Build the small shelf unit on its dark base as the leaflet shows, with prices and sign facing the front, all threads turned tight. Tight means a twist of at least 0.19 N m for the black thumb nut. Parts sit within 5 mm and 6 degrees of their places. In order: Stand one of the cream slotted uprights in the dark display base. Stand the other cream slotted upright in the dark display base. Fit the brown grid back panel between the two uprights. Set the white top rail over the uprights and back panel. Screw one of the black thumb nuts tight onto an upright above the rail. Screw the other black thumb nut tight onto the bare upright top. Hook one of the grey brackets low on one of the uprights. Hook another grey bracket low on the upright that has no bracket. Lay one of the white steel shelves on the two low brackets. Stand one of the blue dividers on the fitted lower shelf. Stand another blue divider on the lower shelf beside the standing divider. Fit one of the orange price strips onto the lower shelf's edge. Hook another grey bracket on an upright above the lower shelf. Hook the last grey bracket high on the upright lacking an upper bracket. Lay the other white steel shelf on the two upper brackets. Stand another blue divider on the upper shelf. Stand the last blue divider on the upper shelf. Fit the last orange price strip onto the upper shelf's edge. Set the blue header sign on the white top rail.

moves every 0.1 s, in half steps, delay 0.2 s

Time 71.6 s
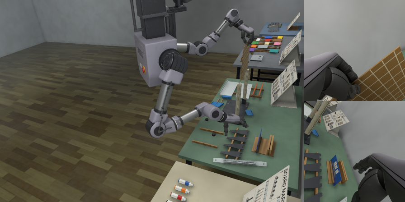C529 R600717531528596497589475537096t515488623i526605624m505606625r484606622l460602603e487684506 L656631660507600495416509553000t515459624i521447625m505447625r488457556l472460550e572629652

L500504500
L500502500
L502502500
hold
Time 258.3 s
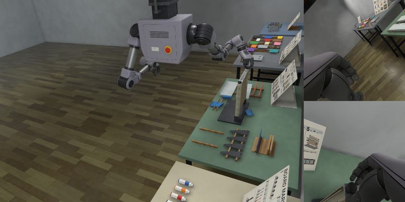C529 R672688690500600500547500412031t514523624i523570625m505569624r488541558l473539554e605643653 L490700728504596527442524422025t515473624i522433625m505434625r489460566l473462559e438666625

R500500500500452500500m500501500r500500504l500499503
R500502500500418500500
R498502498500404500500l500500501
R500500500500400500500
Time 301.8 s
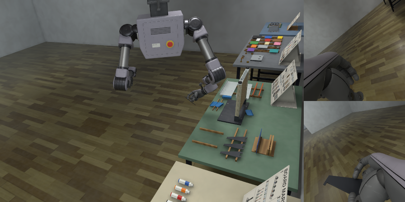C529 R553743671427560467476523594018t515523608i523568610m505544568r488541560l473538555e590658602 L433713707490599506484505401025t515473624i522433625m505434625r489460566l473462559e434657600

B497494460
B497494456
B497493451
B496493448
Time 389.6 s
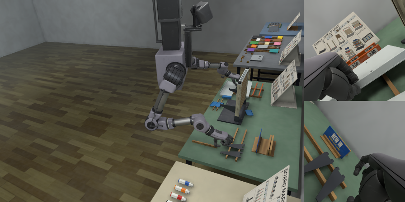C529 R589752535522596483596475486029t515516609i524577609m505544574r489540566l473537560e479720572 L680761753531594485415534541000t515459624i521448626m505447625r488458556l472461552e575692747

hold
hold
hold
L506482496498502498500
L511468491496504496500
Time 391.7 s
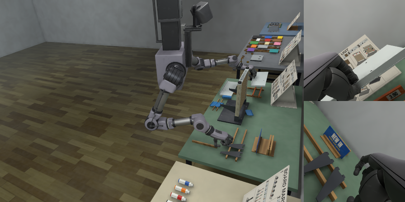C529 R589752535522596483596475486029t515516609i524577609m505544574r489540566l473537560e479720572 L703732732543587475423550540000t515460624i521448626m505447625r488457555l472460551e585693741

B483486519
B471475533
B463467543
B458462550
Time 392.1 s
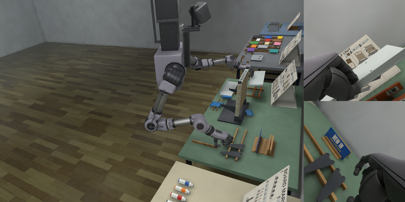C529 R588752536523596483596475490029t515516609i524577609m505544574r489540566l473537560e477720569 L695731736544587477422550537000t515460624i521448626m505447625r488457555l472460551e579693741

B456460551
B458463548
B464468542
B474477531
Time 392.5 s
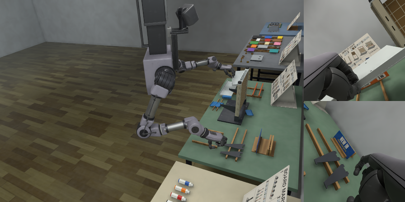C529 R579752534525596487597475504029t515516609i524577609m505544574r489540566l473537560e466720553 L656732748547587483417550526000t515460624i521448626m505447625r488457555l472460551e544693737

B484486519
hold
hold
hold
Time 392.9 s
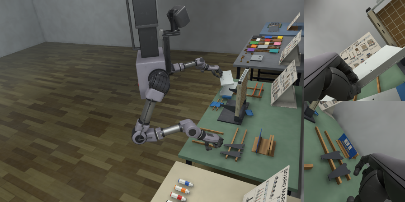C529 R574752532526596489596475511029t515516609i524577609m505544574r489540566l473537560e459720540 L634732751548587487415550519000t515460624i521448626m505447625r488457555l472460551e519693731

hold
hold
hold
hold
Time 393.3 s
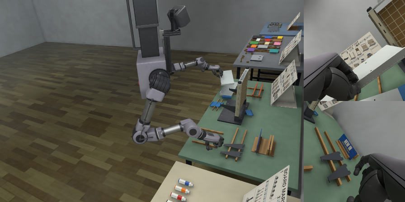C529 R575752533526596489596475511029t515516609i524577609m505544574r489540566l473537560e460720540 L636732752548587487415550519000t515460624i521448626m505447625r488457555l472460551e519693731

L501494482500502498500
L501492460498506498500
L500492436498510498500
L500492418500512498500
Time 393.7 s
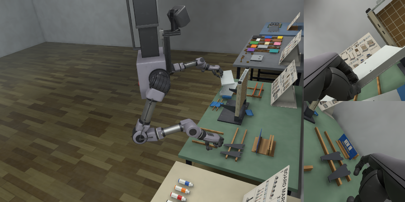C529 R575752533526596489596475511029t515516609i524577609m505544574r489540566l473537560e460720540 L635731749548586486416550520000t515460624i521447626m505447625r488457555l472460551e519693731

L495494403500514500500
L489496399500514504500
L485498393500514506500
L483498393502514506500
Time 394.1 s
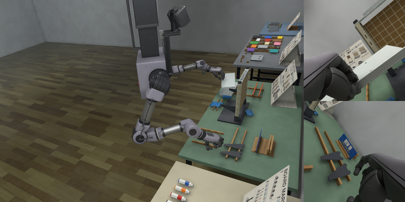C529 R575752533526596489596475511029t515516609i524577609m505544574r489540566l473537560e460720540 L634730731547587482418550527000t515460624i521447626m505447625r488457555l472460551e515697729

L481496392502514506500
L481494392502512506500
L481494396500510506500t506471486i498520491
L481494394500508504500
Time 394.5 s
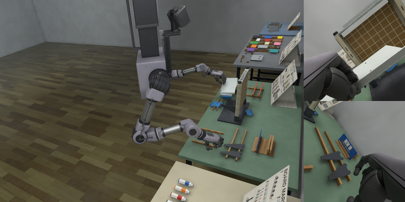C529 R575752533526596489596475511029t515516609i524577609m505544574r489540566l473537560e460720540 L630730708540589479418545536000t515460624i521448626m505447625r488457555l472460551e512705722

L481496398502508504500
L482498411504506504500
L487498429
L492500449502502500500
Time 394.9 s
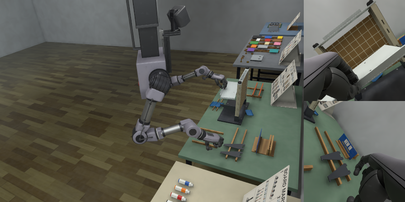C529 R575752533526596489596475511029t515516609i524577609m505544574r489540566l473537560e460720540 L626729687535591478419541541000t516460624i521447626m505448625r488457555l472460551e511715709

L496502476502502500500
L499500492
hold
hold
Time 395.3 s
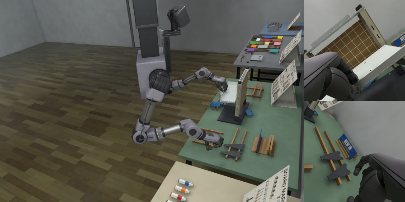C529 R575752533526596489596475511029t515516609i524577609m505544574r489540566l473537560e460720540 L624730678534592480419540543000t516460624i521447626m505448625r488457555l472460551e512721697

L502500500500502500500
L504504498500504500500
L506508496500506498500
L506510494500506498500
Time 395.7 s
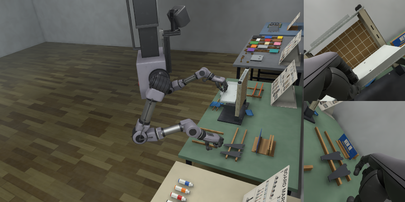C529 R575752533526596489596475511029t515516609i524577609m505544574r489540566l473537560e460720540 L624730678534592479419539544000t516460624i521447626m505448625r488457555l472460551e512721697

L508510495502506498500
L508508497502506498500
L508508497500506498500
L504506498500504500500
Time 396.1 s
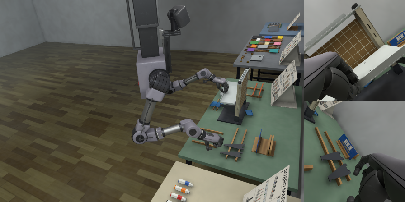C529 R575752533526596489596475511029t515516609i524577609m505544574r489540566l473537560e459720540 L626732677534592479421540548000t516460624i521447626m505448625r488457555l472460551e514721696

L502502498
hold
hold
hold
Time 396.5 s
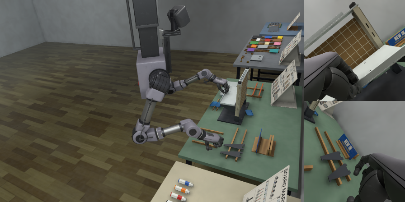C529 R575752533526596489596475511029t515516609i524577609m505544574r489540566l473537560e460720540 L626734676533592478423539550000t516460624i521447626m505448625r488457555l472460551e515721695

L502500500500502498500
L504502498
L506504496
L508506497
L506506496
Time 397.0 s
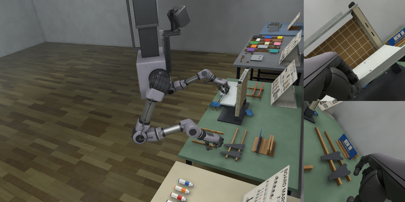C529 R575752533526596489596475511029t515516609i524577609m505544574r489540566l473537560e459720540 L627734676533592478423540550000t516460624i521447626m505448625r488457555l472460551e516721695

L504508498
L502510498
L502510500t504471486i498521490m500512493
L500506500
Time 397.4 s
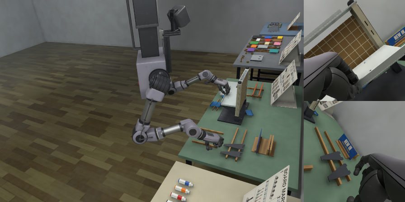C529 R575752533526596489596475511029t515516609i524577609m505544574r489540566l473537560e460720540 L628736675533592478423540550000t516460624i521447626m505448625r488457555l472460551e517722693

L500504500
L500502500
hold
hold
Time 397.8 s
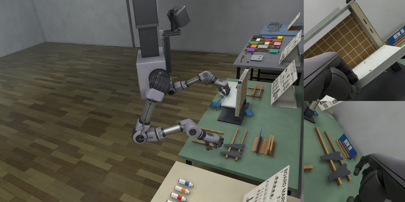C529 R575752533526596489596475511029t515516609i524577609m505544574r489540566l473537560e460720540 L628738675533592478423540550000t515460624i521448626m505448625r488457555l472460551e517722693

hold
Lt502485494i499511496m500506497
Lt500501500i500501500m500501500
Li500499500m500499500
hold
L500502500t500499499i500499499m500499499
Lt500500499i500499500m500499500
